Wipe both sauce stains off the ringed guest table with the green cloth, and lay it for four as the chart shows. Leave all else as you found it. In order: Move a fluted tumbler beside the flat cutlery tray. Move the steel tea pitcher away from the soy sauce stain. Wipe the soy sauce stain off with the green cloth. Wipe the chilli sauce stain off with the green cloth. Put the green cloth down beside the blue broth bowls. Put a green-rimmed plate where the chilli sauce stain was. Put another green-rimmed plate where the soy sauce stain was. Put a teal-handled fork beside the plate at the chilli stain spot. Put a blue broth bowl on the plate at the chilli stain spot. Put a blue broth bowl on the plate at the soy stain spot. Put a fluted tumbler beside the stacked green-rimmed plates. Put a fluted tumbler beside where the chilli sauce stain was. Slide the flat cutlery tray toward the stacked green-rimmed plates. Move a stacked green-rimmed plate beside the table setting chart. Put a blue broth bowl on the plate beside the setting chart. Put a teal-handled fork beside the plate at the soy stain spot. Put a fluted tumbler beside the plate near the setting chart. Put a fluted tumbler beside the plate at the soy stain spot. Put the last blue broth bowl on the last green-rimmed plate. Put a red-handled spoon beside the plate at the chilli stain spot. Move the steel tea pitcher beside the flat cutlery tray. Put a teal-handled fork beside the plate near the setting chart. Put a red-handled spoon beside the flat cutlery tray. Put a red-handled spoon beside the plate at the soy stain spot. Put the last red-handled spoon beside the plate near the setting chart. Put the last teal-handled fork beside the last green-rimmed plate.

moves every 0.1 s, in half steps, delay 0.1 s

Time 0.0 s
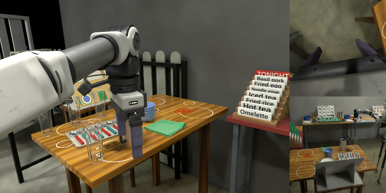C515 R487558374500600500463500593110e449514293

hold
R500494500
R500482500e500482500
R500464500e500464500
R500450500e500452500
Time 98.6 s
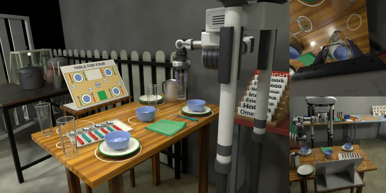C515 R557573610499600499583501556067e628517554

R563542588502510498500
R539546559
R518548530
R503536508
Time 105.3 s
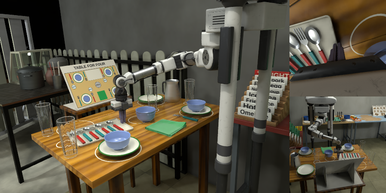C515 R464613548500600500581500559002e549533569

R501500581500486500500
R499500581500486500500
R500500583500488500500
R500500583502488500500
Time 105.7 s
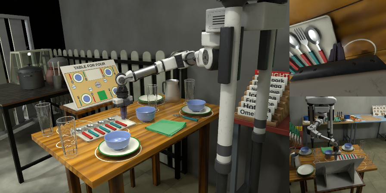C515 R464613564500600499574501568002e552533570

R506500582
R511500581
R518500582
R518500582
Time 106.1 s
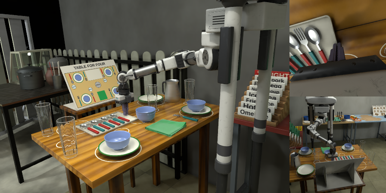C515 R465613580500600500571500571002e552533570

R515500581
R513500581
R515500581
R515500581
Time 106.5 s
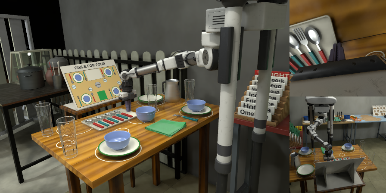C515 R469613597500600499571500571002e553533570

R517500580
R515500581
R515500579
R515502575
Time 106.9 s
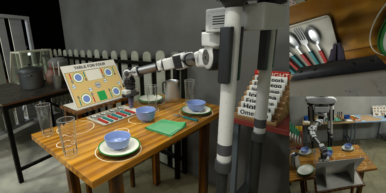C515 R472613613500600499571500571002e549534569

R512502559
R508502543502500500513
R503502524
hold
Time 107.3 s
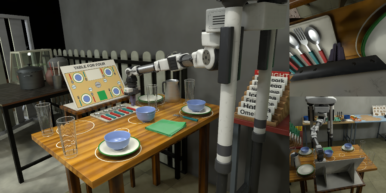C515 R474613624500600499571500571002e542535567

hold
hold
hold
R500480500
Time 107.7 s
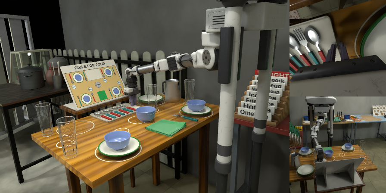C515 R474613624500600500571500571015e541536566

R502460502502500498500
R518450510516500486500
R534458515530500469506
R549466521541500458500
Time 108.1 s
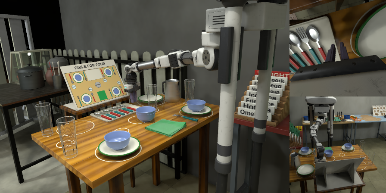C515 R476606626507600507570490570015e543531568

R552472525542500456500
R546484524535500465500
R533494518525500476500
R518500510512500488500
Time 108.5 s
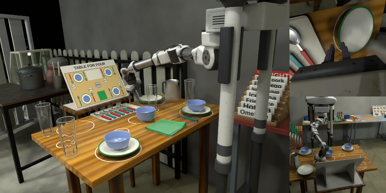C515 R486601630532589532563455563021e543524568

hold
R500500500
hold
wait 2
R503512504
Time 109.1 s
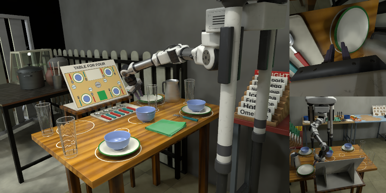C515 R487602631535587535561450561021e543524568

R507524509
R512534512500500498500
R512532514
R509524509
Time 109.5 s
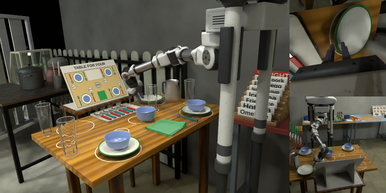C515 R489606633535587535561450561021e542526568

R507514505
R502506502
R500502502
hold
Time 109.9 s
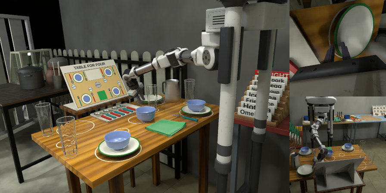C515 R490609634535587535561450561021e542529567

R500500500500500500478
hold
hold
hold
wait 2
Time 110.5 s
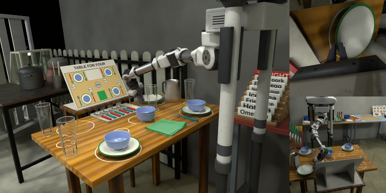C515 R490609634536586535561450561010e541529567

hold
hold
R502486502505502495500
R502470502512502488500
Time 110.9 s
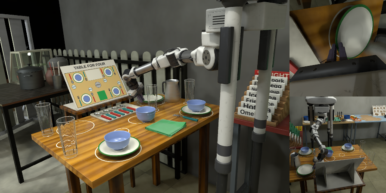C515 R490609634536586536560449561009e541529567

R503448504522500481500
R502438502525498474500
R495430495523498477500
R483434480518494481500
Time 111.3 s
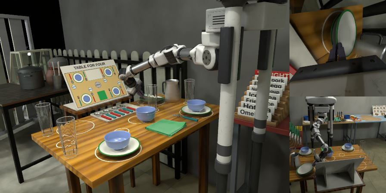C515 R491598634548573548552432552004e538524566

R461442451511482490500
R437452424505472495500
R420462402502462500500e504456497
R414468395500456500500
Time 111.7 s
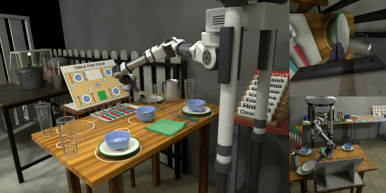C515 R481587623544567560540425553003e536515565

R414474391500452500500
R412478389502450500500
R411484385502446500500
R413490383502444500500
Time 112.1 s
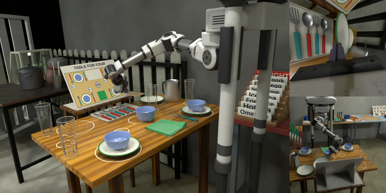C515 R464582601521566572520425563003e534507564

R414494381502444500500
R416500379502444500500
R416506379502442500500
R418512378500444500500
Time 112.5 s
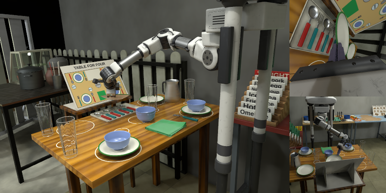C515 R446581576492565575493424565003e529503560

R418518376500446500500
R418522376502448500500
R418526378502450500500
R420528380500454502500
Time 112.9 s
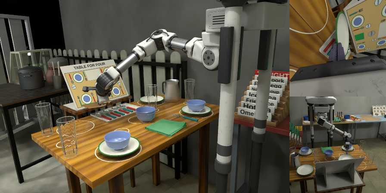C515 R430585551464565567469424557003e520504555

R425534385500460502500
R435540398500468502500
R454550432502478502500
R477558465
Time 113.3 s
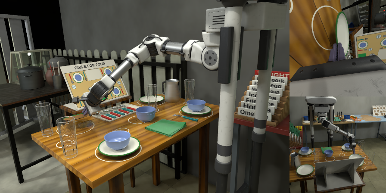C515 R415593529448564556456423547003e509510547

R492560489502496502500
R498556498503500504500
R500550500
R502548500500500502500
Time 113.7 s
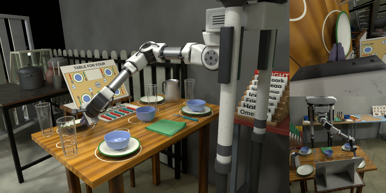C515 R413604527445562556457421544003e505518543

R500534502
R500520502500500498512
R500508500
hold
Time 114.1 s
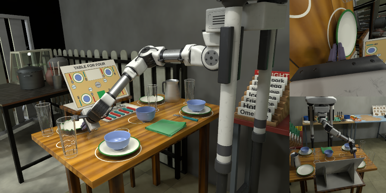C515 R413610527444561556457421543004e504523542

hold
hold
hold
hold
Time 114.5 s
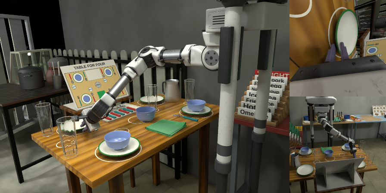C515 R414610527445562556456421544016e504524542

R511488490
R524476481e505474507
R542464482493496495500
R558458494486492486508
R577454519476484475500
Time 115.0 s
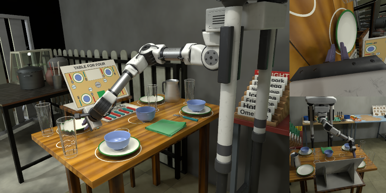C515 R418606524445563554455422544016e506519544

R593456541471478464500
R605460558465474452500
R610462563462472445500
R614464567461470441500
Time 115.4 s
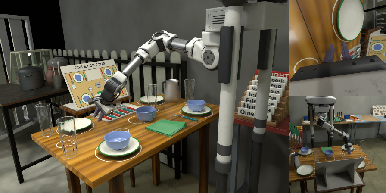C515 R436598530456583534433445549024e524503557

R615468571463470439500
R617472572465470438500
R615472573469470440500
R609476567477474449500
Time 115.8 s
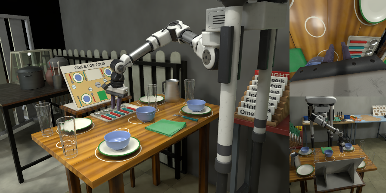C515 R459591544491599506410489542024e543494564

R593484560484480458500
R571498543490486469500
R546510528493492479500
R524512513496496488500
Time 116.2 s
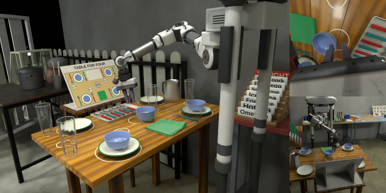C515 R478587556520598494406521527024e549496567

hold
hold
hold
hold
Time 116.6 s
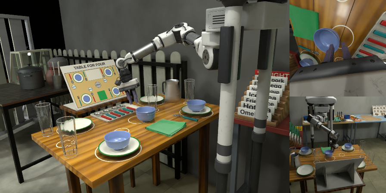C515 R481589558525597493407526525024e549497567

R506516501
R514534502
R518546501
R514544498
R508534497
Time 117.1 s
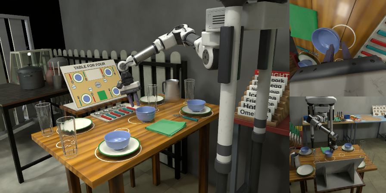C515 R483594558525597493407526525024e550500568

R504520497
hold
hold
hold
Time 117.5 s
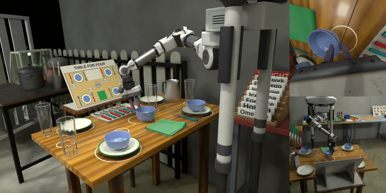C515 R484599557525597493407526525024e550502568

R500500500500500500476
hold
hold
hold
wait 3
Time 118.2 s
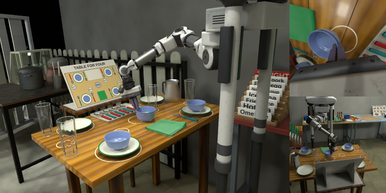C515 R484599557525597493407526525004e550502568

hold
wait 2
R500484502
R500464502
R500446500
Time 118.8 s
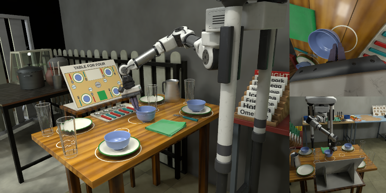C515 R484597558525597493407526525004e550502568

R498440498500502500500
R479442497500514500500
R453448495500530500500
R418460491500554500500
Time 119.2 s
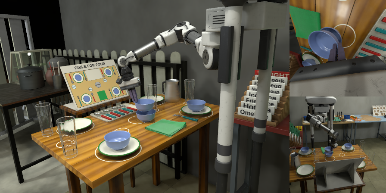C515 R482586557524597491409526531004e552496567

R391470487500576500500
R375478485500596500500
R369486484500606500500
R369496486500610500500
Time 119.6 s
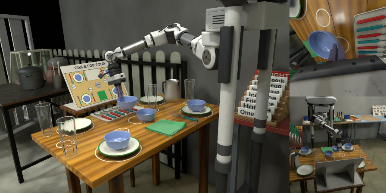C515 R459580555516597480439526575004e539497563

R371508486500610500500
R371520488500612502500
R369530490500612502500e427526456
R372540494500606502500
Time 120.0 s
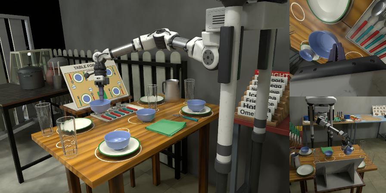C515 R433582552498597474509526596004e523503557

R378546495500594502500
R402554496500574502500
R429558498502554500500
R462556501502530500500
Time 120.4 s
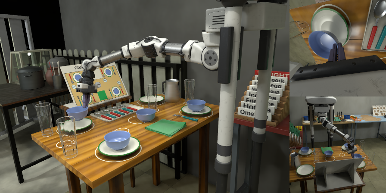C515 R411591551483596479562527574004e508512546

R486550502
R498536502
R500522500500500502516
R500508500
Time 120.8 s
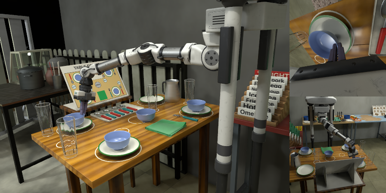C515 R408600551482597481568526568004e503519541

hold
hold
hold
hold
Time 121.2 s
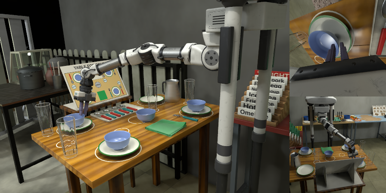C515 R408601551481596481568527568020e504520542

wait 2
R505480503
R512460510
R531452530502500498500
R553468549503500495505
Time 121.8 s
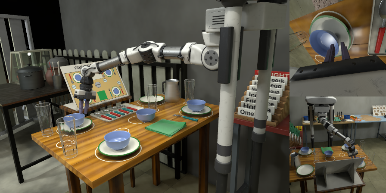C515 R409597552481596482568526568020e505517543

R581492573512500488500
R599512589519500479500
R606526594523498475500
R597534587523498477500e538494527
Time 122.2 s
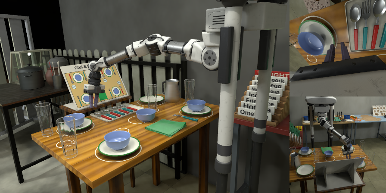C515 R423594565489599489570516570024e514509551

R571538563514500486500e532514528
R542538537507500493500e523526521
R516526516502500498500e512522510
hold
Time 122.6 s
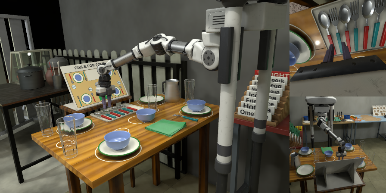C515 R439601578500600500570501571025e521511556

R500500500
hold
hold
hold
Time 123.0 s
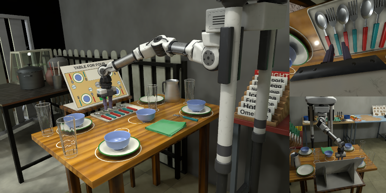C515 R439602579500600500570500571025e521512557

R500518498
R497536496500498500500
R499548496
R498544498
R500532500
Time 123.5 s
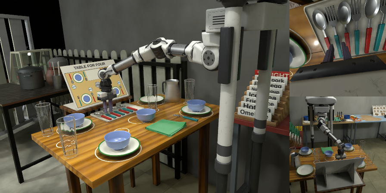C515 R439609578500600500570500572025e519517556

R500520500
hold
hold
hold
